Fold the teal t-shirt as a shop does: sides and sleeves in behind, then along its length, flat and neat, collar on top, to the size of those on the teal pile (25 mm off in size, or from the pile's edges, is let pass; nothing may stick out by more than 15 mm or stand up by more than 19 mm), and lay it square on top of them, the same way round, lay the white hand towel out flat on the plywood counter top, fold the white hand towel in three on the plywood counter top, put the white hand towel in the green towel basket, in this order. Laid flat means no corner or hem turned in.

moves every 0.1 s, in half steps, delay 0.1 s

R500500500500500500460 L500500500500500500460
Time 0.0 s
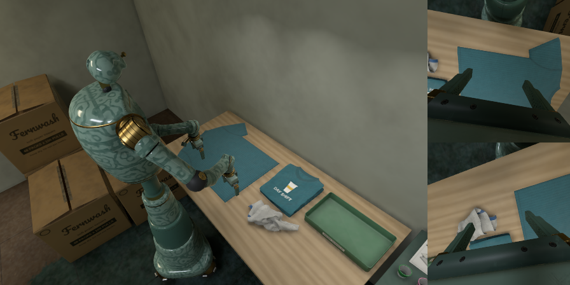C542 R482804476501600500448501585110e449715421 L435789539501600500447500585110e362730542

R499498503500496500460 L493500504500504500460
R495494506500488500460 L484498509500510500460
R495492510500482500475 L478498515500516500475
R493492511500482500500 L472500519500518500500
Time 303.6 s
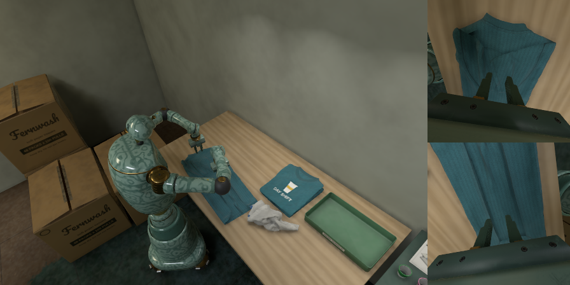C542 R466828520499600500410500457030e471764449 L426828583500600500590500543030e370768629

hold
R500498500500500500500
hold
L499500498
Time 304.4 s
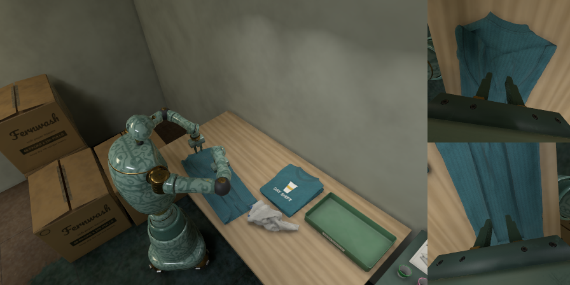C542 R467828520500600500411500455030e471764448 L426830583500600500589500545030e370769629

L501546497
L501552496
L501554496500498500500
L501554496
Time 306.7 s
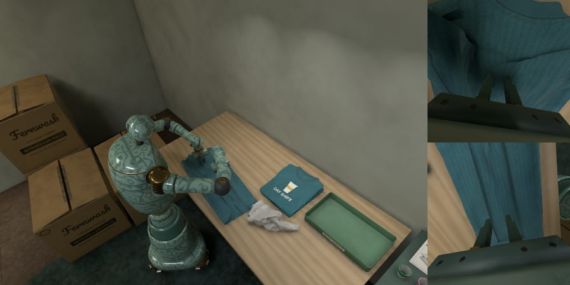C542 R467828520500600500411500455030e471764448 L427858581500600500589500546022e370786623

L500500500500500500497
hold
L498500501500500500497
hold
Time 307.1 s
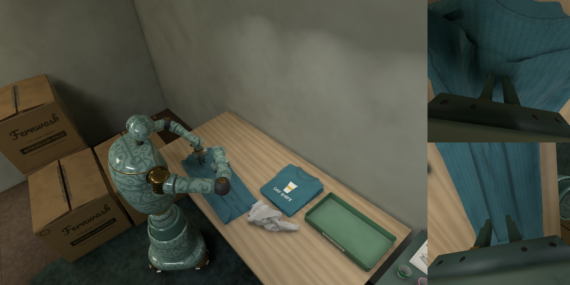C542 R467828520500600500411500455030e471764448 L427858581500600500589500546016e370786623

L500502500500500500497
hold
L499500498500500500497
hold
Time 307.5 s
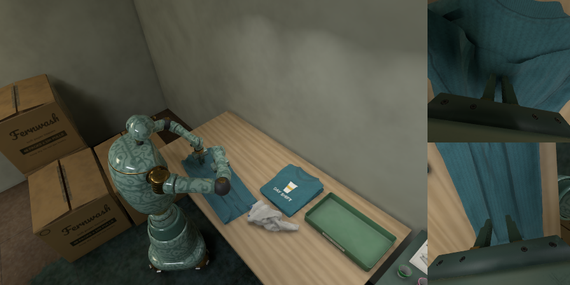C542 R467828520500600500411500455030e471764448 L427858581500600500589500546011e370786623

L498500501500500500497
hold
L500500500500500500497
hold
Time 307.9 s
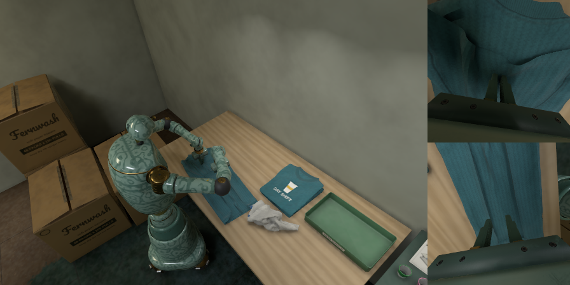C542 R467828520500600500411500455030e471764448 L427858581500600500589500546003e370786623

hold
hold
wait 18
L497490499
L495478497
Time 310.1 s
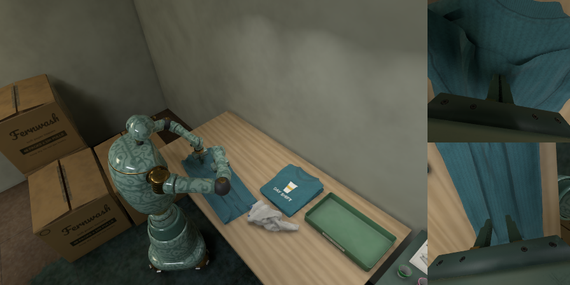C542 R467828520500600500411500455030e471764448 L427857581500600500589500546003e370786623

L492474496
L494472495
L495472497
L495476497
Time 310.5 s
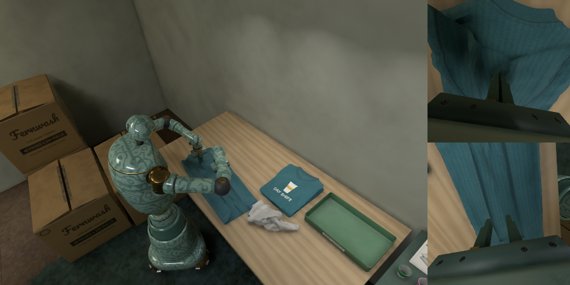C542 R467828520500600500411500455030e471764448 L426851581500600500589500546003e370783624

L496484499
L497494499
hold
hold
hold
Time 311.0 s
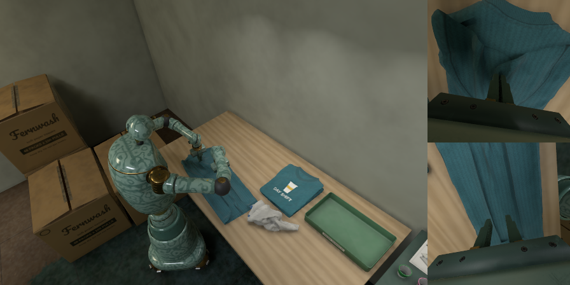C542 R467828520500600500411500455030e471764448 L425849580500600500589500546003e370781625

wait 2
L494500495
L488498489
L483498484
L480500483
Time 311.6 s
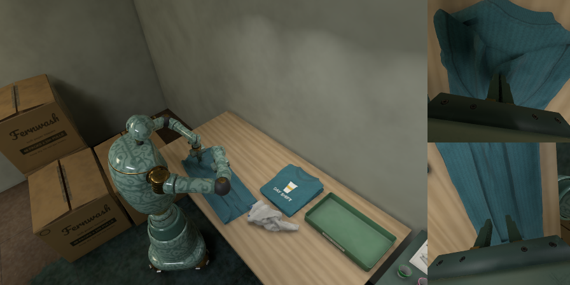C542 R467828520500600500411500455030e471764448 L424849579500600500589500546003e369782625

L478500482e496510499
L477500480500502500500
L479500479
L480500481
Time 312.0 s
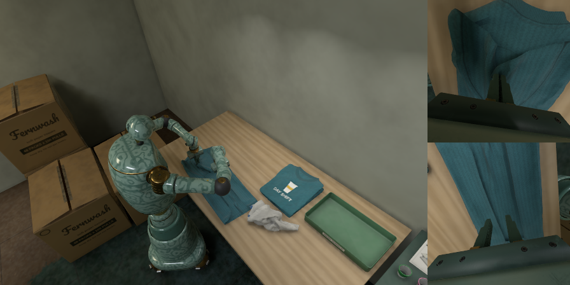C542 R467828520500600500411500455030e471764448 L419849575500600500589500546003e368783625

L480500483
L486500488
L492498494
hold
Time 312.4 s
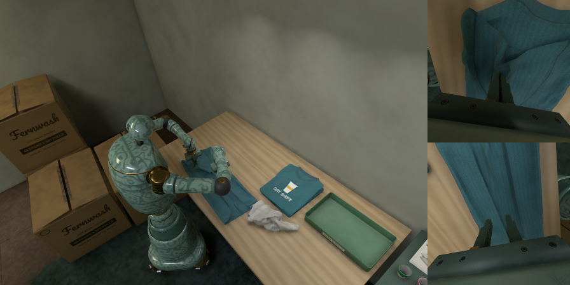C542 R467828520500600500411500455030e471764448 L416850572500600500589500546003e368783625

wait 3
L499500498
hold
L503496501501500502500
L506490505
